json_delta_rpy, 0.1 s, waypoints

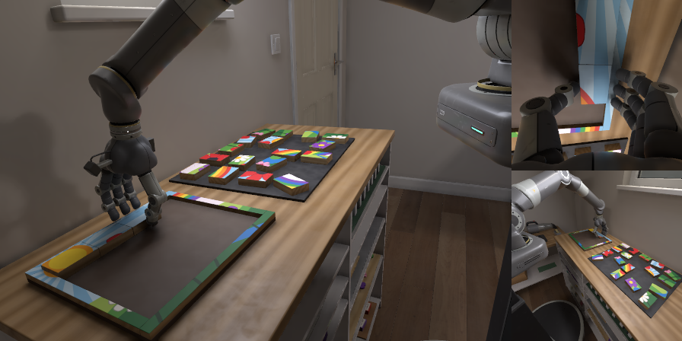R 788 -46 42, 10 -5 -99, 89 -44 11, 60, tips 0 -43 176, 30 41 178, 0 41 178, -30 40 178. Base. Camera 448 625 385, 10 -93 -36, -99 -7 -8

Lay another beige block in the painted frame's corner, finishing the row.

{"arm": {"position": {"x": 0.0, "y": 0.0, "z": 1.6}, "rotation": {"roll": 0.2, "pitch": 0.4, "yaw": -0.1}, "grip": 0.41, "thumb": {"thumb_x": 0.0, "thumb_y": -2.0, "thumb_z": 0.0}, "index": {"index_x": 0.0, "index_y": 2.2, "index_z": 0.0}, "middle": {"middle_x": 0.0, "middle_y": 2.2, "middle_z": 0.0}, "ring": {"ring_x": 0.0, "ring_y": 2.1, "ring_z": 0.0}}, "base": {"forward": 0.2, "left": 0.0, "turn_left": -0.1}}
